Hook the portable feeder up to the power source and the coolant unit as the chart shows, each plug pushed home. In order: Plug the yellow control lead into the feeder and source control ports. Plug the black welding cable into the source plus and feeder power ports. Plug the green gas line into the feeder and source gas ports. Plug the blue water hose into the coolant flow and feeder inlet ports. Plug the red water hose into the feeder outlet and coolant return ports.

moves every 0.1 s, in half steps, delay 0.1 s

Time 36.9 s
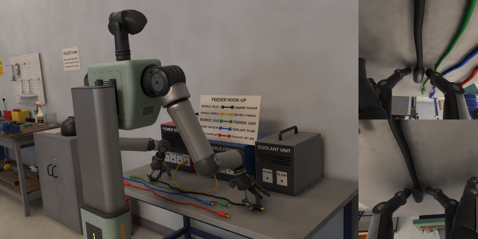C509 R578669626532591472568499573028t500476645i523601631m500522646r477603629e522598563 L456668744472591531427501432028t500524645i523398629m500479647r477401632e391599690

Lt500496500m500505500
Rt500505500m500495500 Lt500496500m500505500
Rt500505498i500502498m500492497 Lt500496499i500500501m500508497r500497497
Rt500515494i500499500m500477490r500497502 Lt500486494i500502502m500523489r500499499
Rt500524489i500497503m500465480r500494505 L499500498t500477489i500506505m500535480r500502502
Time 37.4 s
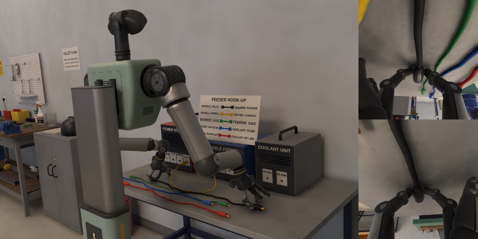C509 R578669626532591472568499573021t500479645i523600632m500518647r477603629e522598564 L456668744472591531427501432021t500521645i523397629m500483647r477401633e391599690

R498496501t500526487i500495504m500463478r500494505 L499496498t500474488i500506505m500537478r500505504
R498478501t500526487i500495504m500463478r500494505 L499478498i500506505m500537478r500505504
R495456503t500521491i500494504m500470484r500494505 L500456500t500475488i500506505r500505504
R491430511500500500500t500514495i500493505m500478490r500493505 L499434503i500507505r500504503
R486416522500498500500t500512496m500480492r500493505 L498420511500502500500i500507504r500503502
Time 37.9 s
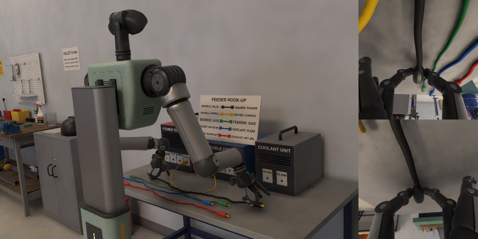C509 R578665627532591472568499573017t500481644i523593637m500516646r477595636e520599564 L456663745472591531427501432017t500519644i523405635m500484646r477407637e391599689

R480414550500490500500t500515494i500496503m500476489e477512552 L494418533497510499500i500507504
R473420578501480502500t500519493i500499500m500472487r500496502 L491424554497520499500i500507504r500502501
R466434600504466502500t500521491m500469484r500499501 L495438564497532499500i500507504r500502501
R459450607504456502500t500524489i500501499m500466481r500499500 L501454562499540498500i500507504r500503502
R453464609504454502500t500525488i500497502m500462478r500498501 L510466551498542497500i500507503r500504502
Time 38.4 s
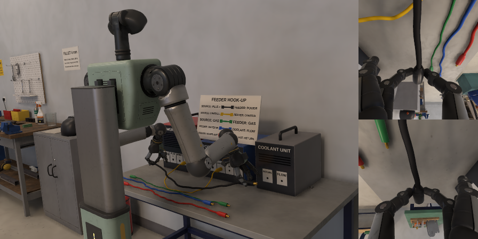C509 R572644643535591479556498583018t500481644i523587641m500516646r477587641e514602576 L455644755477591534418500443017t500519644i523415642m500484646r477412640e394600686

R450472609507456503500i500495503r500498501 L515472540498542497500
R449482610507456503500i500496502r500497502 L517480536496544498500
R449488610507456503500r500497502 L519488535496542498500i500501501r500503501
R444494610505454504500i500499500r500498501 L517494536498542497500r500504502
R443498609505454504500i500497501 L516498535498544497500
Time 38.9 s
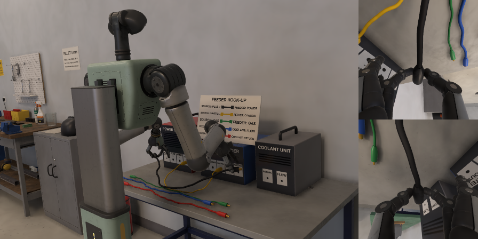C509 R558637674538592498517495598017t500481644i523583643m500516646r477584643e515600592 L459637768494592538402501480017t500519644i523422645m500484646r477416643e399600687

R435498604507454503500 L511498531498544497500r500504502
R430498600508454504500i500496502r500499500 L508498526498544497500
R428498597508454504500 L510498525498544497500
R429502599508452504500 L512502525496544498500
R434516595508450504500r500497501 L517514525496546498500
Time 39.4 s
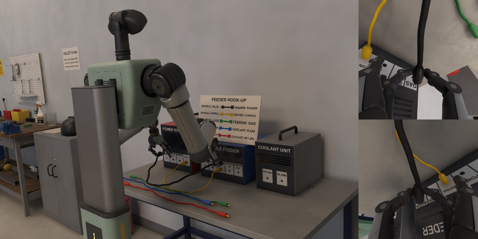C509 R540637703532593518474490596017t500481644i523579645m500516646r477582644e518595607 L463637777512593536403504522017t500519644i523422645m500484646r477421645e405600689

R444534589506450506500e537458555 L522528521495548496500
R463546566505454504500r500497501 L525540515496544498500
R483548543505460504500 L526544509498536497500
R497550521505468504500 L519544504499528498500
R504546509505478504500 L513540501499522498500
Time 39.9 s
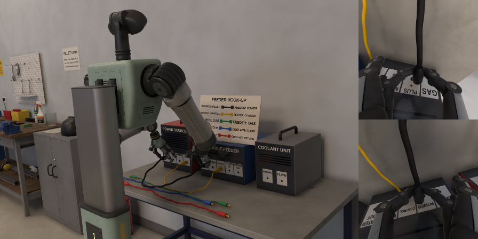C509 R527647725518593533436486575017t500481644i523578645m500516646r477578645e526586619 L469647782526593525420506560017t500519644i523422645m500484646r477422645e405595699

R506538501504488502500 L504532499499512498500
R503526498 L502522499
R501512497501498502500 L501510497502502499500
hold
L501498497500500500500
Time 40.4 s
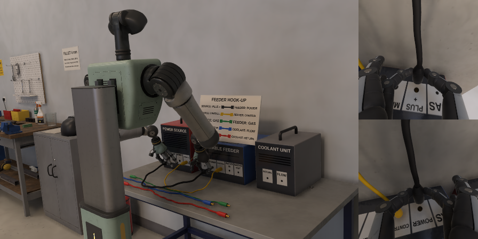C509 R528657727513592537428483567017t500481644i523578645m500516646r477578645e528584620 L471655783529593522427507568017t500519644i523422645m500484646r477422645e403593703

L501498497
hold
R501498497
hold
R502498496 L499494496
R501496494
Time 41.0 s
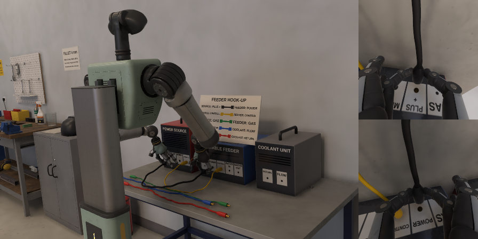C509 R528657727513592537428483567017t500481644i523578645m500516646r477578645e528584620 L471655783529593522427507568017t500519644i523422645m500484646r477422645e403593703

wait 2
R501498497
hold
R502496499 L502496499
R504494502 L504494502502502499500
R505492504 L505492504503504498500
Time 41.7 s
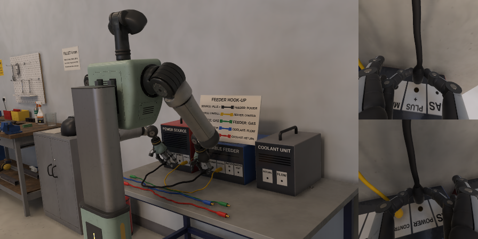C509 R528656726513592537428483567017t500481644i523578645m500516646r477578645e528584620 L471655783529593522427507568017t500519644i523422645m500484646r477422645e403593703

R505492504502502499500 L503490505505502497500
R505492504 L503490505505502497500
R507492503 L505492504503502498500
R508494504 L506494506503502498500
R508496504 L507494507
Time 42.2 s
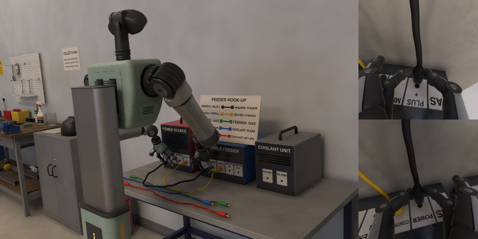C509 R530655728514592537429483568017t500481644i523578645m500516646r477578645e528583621 L473653785532592524429507570017t500519644i523422645m500484646r477422645e402593704

R508494504 L507494507502502499500
R508494504 L506494506
R509496506 L508494504
R509498506 L508496504
R506498506 L508498504
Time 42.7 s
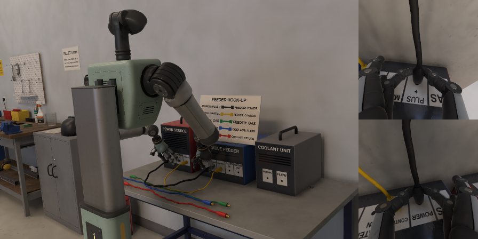C509 R532654731514592537428483568017t500481644i523578645m500516646r477578645e529582623 L475653787533591525430507571017t500519644i523422645m500484646r477422645e403592705

R506496506 L508496504
R508496504 L509494506
R510496508 L510496508
R511496509 L513496508
R511496509 L513498508
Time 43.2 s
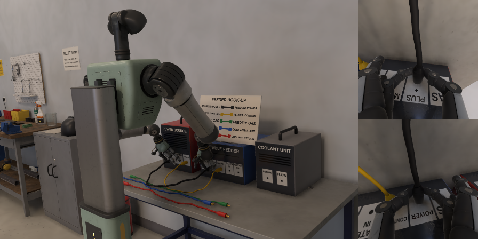C509 R534655732514592537428483568017t500481644i523578645m500516646r477578645e528580626 L476653789533591525430507571017t500519644i523422645m500484646r477422645e405590707

R511496509 L513496508
R514496510 L514494510501500497500
R516496513 L516496513
R518496517 L517496515
R520496518 L520494515
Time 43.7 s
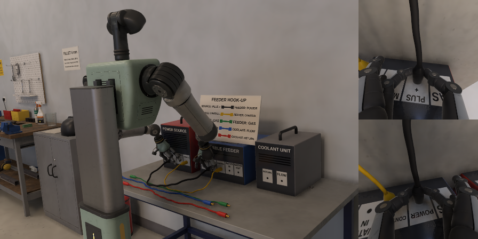C509 R535655733513592537428483568017t500481644i523578645m500516646r477578645e528579628 L477653790533591524430507571017t500519644i523422645m500484646r477422645e406589709

hold
L517496510
R515498512502502499500
hold
Rt500522490m500467482 Lt500479491m500533482r500501500
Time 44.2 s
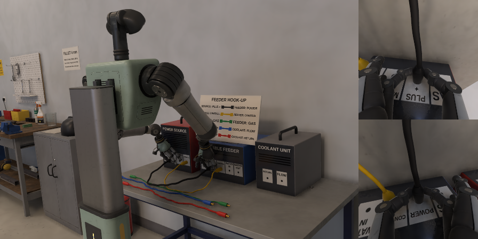C509 R535654734514592537428484568017t500481644i523578645m500516646r477578645e528578629 L478653791533591524430507571017t500519644i523422645m500484646r477422645e407588710

R509498506t500509497m500485495 L509496506502500499500t500491497m500515495
R502498499500500500500t500499500m500500501 L502498499500500500500t500501500m500500501r500499500
R501498497m500501500 L501498497m500499500r500499500
Lt500501500
Rt500499500m500500499 Lm500500499
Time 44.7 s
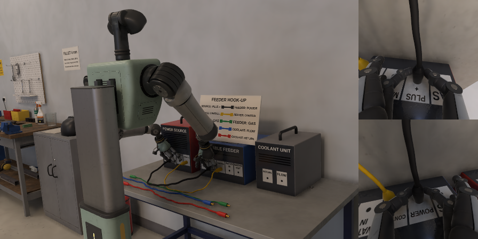C509 R536654734514592536429484568021t500480644i523578645m500518647r477578645e528578628 L478653791533591524430507571021t500520644i523422645m500482647r477421645e407589710

Rt500498500m500501500 L497494492t500502500m500499500
R495482489500502500500t500493500i500506497m500506500r500505498 L495480489501496502500t500506500i500494497m500493500r500495497
R492464484500508500500t500489500i500514492m500511499r500514492 L491462487501492502500t500512500i500486492m500489500r500487492
R489454473499520498500t500492500i500519489m500509500r500514492 L483454482501482502500t500509501i500486492m500491500r500486492
R489458462496532498500i500513491m500505500r500513491 L475456478501468502500t500505501i500487491r500484490
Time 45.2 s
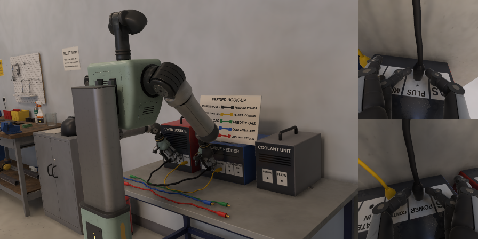C509 R535651733515592536430484570032t500474645i523583643m500524646r477583642e529580626 L477649790532591525428506569032t500526644i523417643m500476647r477417642e406590708

R487462446496542498500i500511491r500511493 L467462472501458502500i500488492r500488491
R487464427494548499500i500507494r500508494 L458466466501452502500i500491493r500492493
R492472406493552497500r500506495 L446472464502448503500i500493495r500495496
R496482394492554496500i500503498r500503497 L440478461502448503500
R500492382492552496500i500502499r500502498 L434488460502448503500i500496496
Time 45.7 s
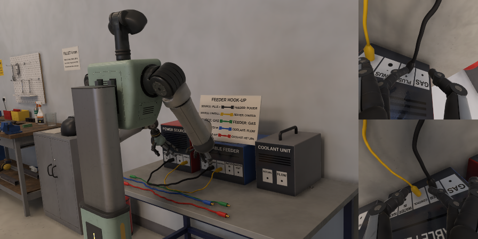C509 R532641716528593524462487592041t500470645i523601630m500529646r477598633e521590616 L466640783519591536407505536042t500531645i523401632m500471647r477399630e402597695

R502498375493550497500 L428496462502448503500i500497497
R508506376493548497500 L426502466502448503500i500497497
R512512376493548497500r500502498 L424508467502448503500
R517518375493548497500 L425516468502450503500
R518522374493548497500 L426520473502450503500
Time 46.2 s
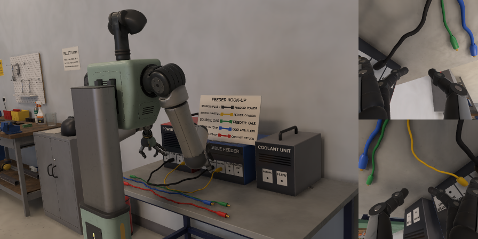C509 R534641684537593504507493599041t500470645i523603629m500529646r477596635e512601595 L446640774498591541401503487042t500531645i523400631m500471647r477398629e390600684

R521528377493548497500e487510427 L431526477501448504500
R522532383493548497500 L438530479501448504500
R521534403493546497500 L450532483502454503500
R519536424493542497500 L461530488502458503500
R514532449494534499500 L474528494501466502500
